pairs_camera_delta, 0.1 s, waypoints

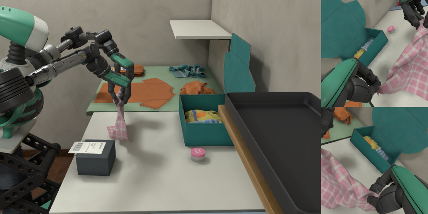R -153 -24 1146, -1 89 45, 96 -12 27, 1, tips 15 34 124, 21 49 125, 6 50 126, -13 47 122, -28 49 109. L -163 -105 1338, 0 94 34, -93 -13 35, 0, tips 13 -47 121, 21 -52 126, 4 -53 126, -12 -47 121, -28 -49 110. Base. Camera 1418, 0 -92 -40

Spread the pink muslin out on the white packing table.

R: position x=+20 y=+13 z=+5 rotation rx=+0.1 ry=+0.1 rz=-0.2 grip=-1 thumb thumb_x=+5 thumb_y=+38 thumb_z=-19 index index_x=-3 index_y=-23 index_z=-12 middle middle_x=-1 middle_y=-13 middle_z=-8 ring ring_x=+0 ring_y=+0 ring_z=+0 little little_x=+0 little_y=+0 little_z=+0 | L: position x=+20 y=+13 z=+5 rotation rx=+0.5 ry=-0.1 rz=-0.1 thumb thumb_x=+7 thumb_y=-27 thumb_z=-16 index index_x=-2 index_y=+22 index_z=-11 middle middle_x=+1 middle_y=+13 middle_z=-7 ring ring_x=+0 ring_y=-2 ring_z=+0 | base forward=+0 left=+0 turn_left=+0.0
